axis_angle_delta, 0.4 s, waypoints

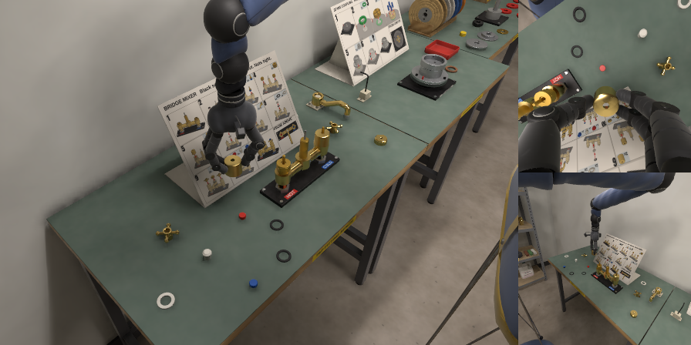R 727 -132 166, 1 1 -100, 75 66 2, 36, tips 0 -29 176, 15 29 178, -15 30 178. Camera 312 507 844, 34 -64 -69, -88 -47 0

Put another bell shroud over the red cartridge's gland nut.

position: -6.4 -7.0 1.9; rotation: -0.13 0.36 0.93 2.0; gripper: 2.1; thumb: 0.0 1.0 -0.3; index: 0.0 -0.7 -0.2; middle: 0.0 -0.9 -0.2
